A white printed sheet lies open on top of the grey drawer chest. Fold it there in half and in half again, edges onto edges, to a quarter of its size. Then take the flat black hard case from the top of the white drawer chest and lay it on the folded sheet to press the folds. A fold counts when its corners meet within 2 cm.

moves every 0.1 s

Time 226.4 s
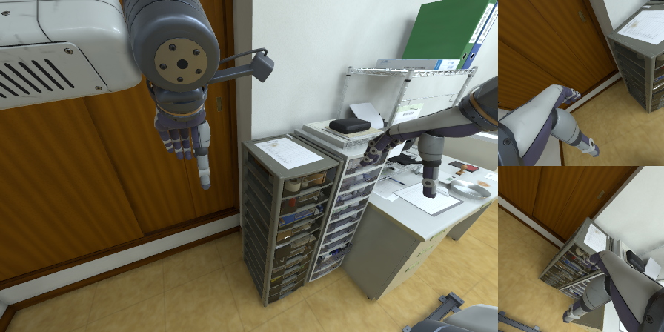C531 R569547321500600500459500591096t515488623i521606624m504606625r487607622l472604602e629562279 L474543322500600500541500409096t515512623i521394624m504394625r487393622l472396602e409507263 E476531

hold
B500498500
B500491500
B500482500
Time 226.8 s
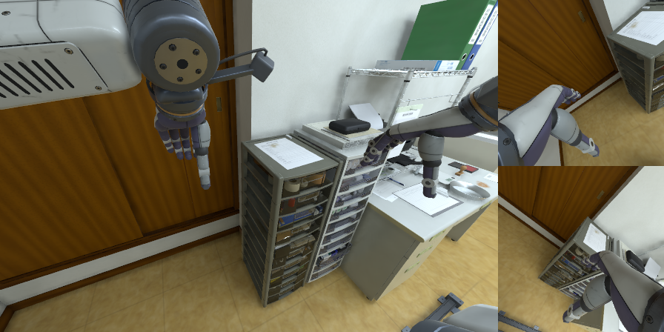C531 R570547321500600500459500591096t515488623i521606624m504606625r487607622l472604602e629562279 L474543322500600500542500409096t515512623i521394624m504394625r487393622l472396602e410507263 E476531

B500472500
B500463500
B500455501
B500448501
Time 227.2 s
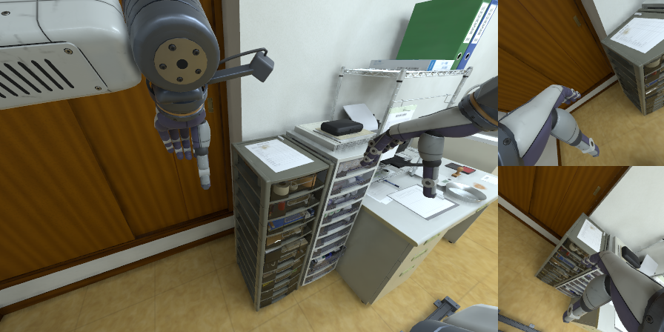C531 R569547321500600500459500591096t515488623i521606624m504606625r487607622l472604602e626562278 L474543322500600500541500409096t515512623i521394624m504394625r487393622l472396602e407507262 E476531

B500442501
B500436500
B500432500
B500428500
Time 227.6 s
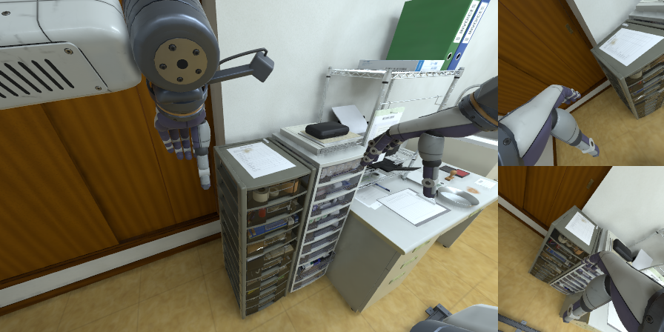C531 R570547321500600500459500591096t515488623i521606624m504606625r487607622l472604602e626562277 L474543322500600500541500409096t515512623i521394624m504394625r487393622l472396602e406507262 E476531

B500427501
B500427501
B500427501
B500429501
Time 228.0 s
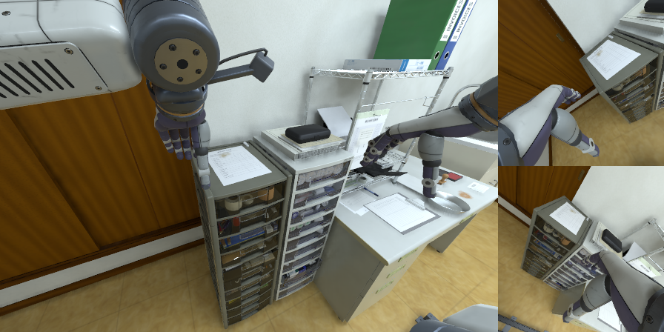C531 R569547321500600500459500591096t515488623i521606624m504606625r487607622l472604602e625562277 L474543322500600500541500409096t515512623i521394624m504394625r487393622l472396602e406507261 E476531

B499430501
B499435500
B500440500
B500447500
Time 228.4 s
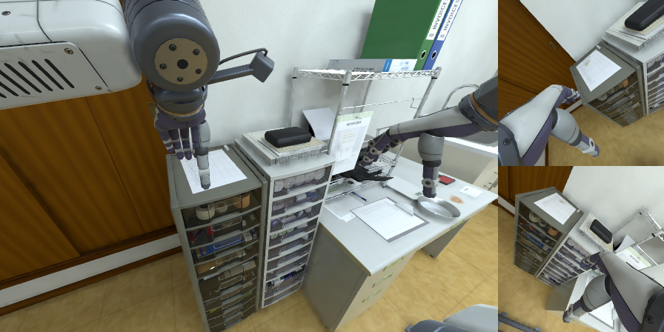C531 R569548321500600500459500591096t515488623i521606624m504606625r487607622l472604602e625562278 L474543322500600500542500409096t515512623i521394624m504394625r487393622l472396602e406507262 E476531

B500454501
B500461500
B500470500
B500479500
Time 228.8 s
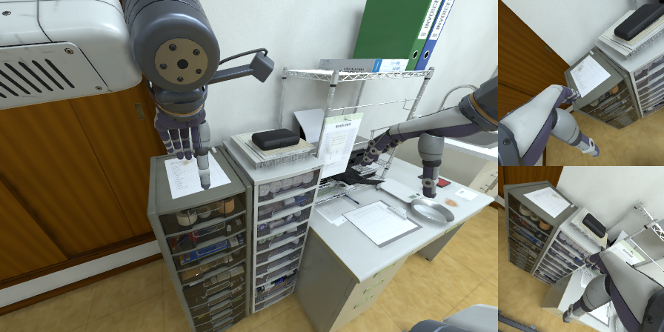C531 R569548321500600500459500591096t515488623i521606624m504606625r487607622l472604602e627562278 L474543322500600500542500409096t515512623i521394624m504394625r487393622l472396602e408507262 E476531

B500488500
hold
hold
hold
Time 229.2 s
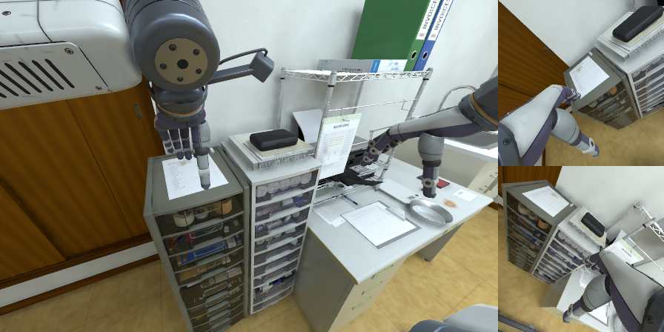C531 R569547321500600500459500591096t515488623i521606624m504606625r487607622l472604602e629562279 L474543322500600500542500409096t515512623i521394624m504394625r487393622l472396602e410507263 E476531

hold
hold
hold
R500496500e500496500 L500496500e500496500
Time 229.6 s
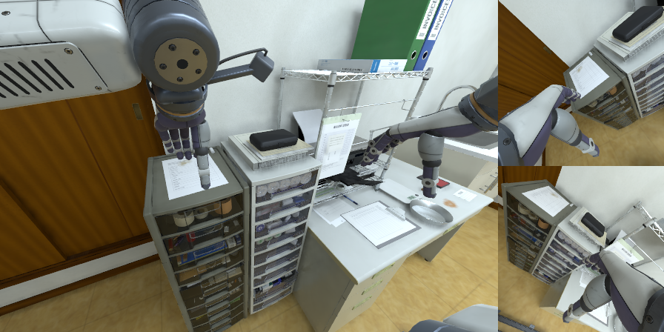C531 R569547321500600500459500591096t515488623i521606624m504606625r487607622l472604602e628562279 L474543322500600500541500409096t515512623i521394624m504394625r487393622l472396602e409507263 E476531

R499488500e500488500 L499488500e500488500
R499479500e500480501 L499479500e500480500
R500474499e499475502 L500474499e501476500
R501472499e499474503 L501472499e501475499
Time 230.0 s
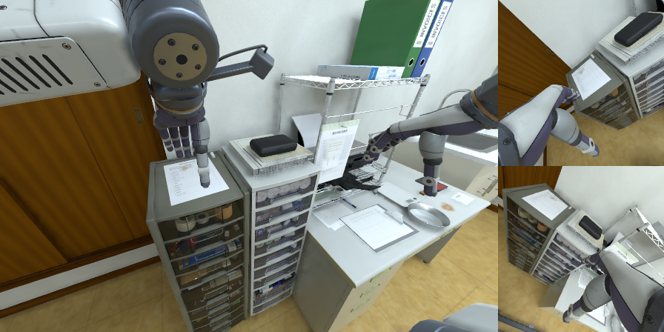C531 R569546321500600500459500591096t515488623i521606624m504606625r487607622l472604602e628563280 L474542321500600500542500409096t515512623i521394624m504394625r487393622l472396602e410508263 E476531

R500475500e499476502 L501475500e501476499
R500477501e500477501 L500477501e500477500
R500479501e500478499 L499479501e499478501
R500482500e501480495 L499482500e499478501
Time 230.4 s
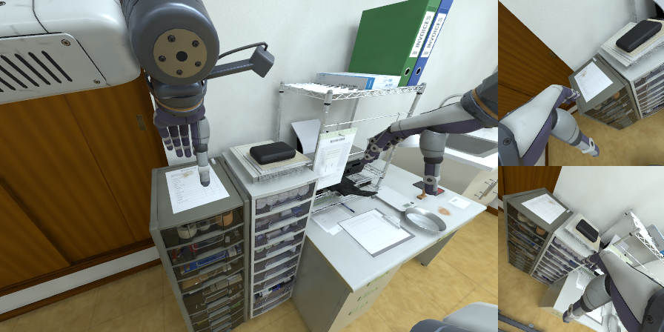C531 R569546321500600500459500591096t515488623i521606624m504606625r487607622l472604602e628562280 L474542322500600500541500409096t515512623i521394624m504394625r487393622l472396602e410507263 E476531

R500490499e502487495 L500489500e499486501
hold
R500500500
hold
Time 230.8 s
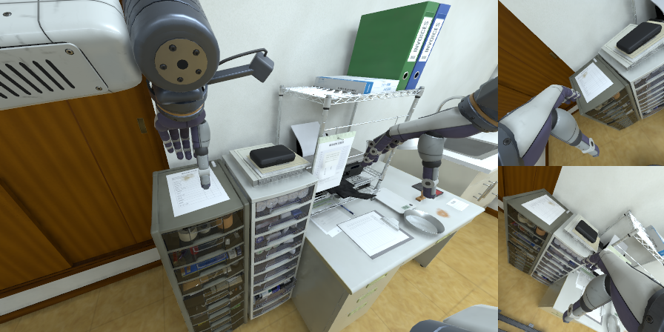C531 R569547321500600500459500591096t515488623i521606624m504606625r487607622l472604602e629562279 L474543322500600500542500409096t515512623i521394624m504394625r487393622l472396602e409507263 E476531

L500500500
hold
E503502
E517510
